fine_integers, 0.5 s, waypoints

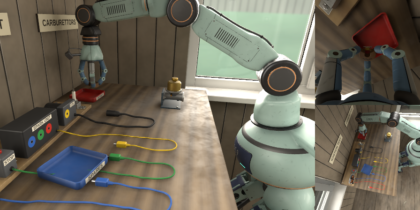R 609 -181 69, -1 1 -100, 18 -98 -1, 38, tips 0 -27 146, 24 14 146, -23 13 147. Base. Camera 403 728 325, -6 -93 -36, -100 5 4
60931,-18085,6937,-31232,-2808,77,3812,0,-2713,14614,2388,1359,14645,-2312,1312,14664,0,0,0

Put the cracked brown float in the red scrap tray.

61730,-18123,6737,-31160,-3687,-66,2328,0,-2244,14467,1790,966,14445,-1714,922,14464,-25,33,0
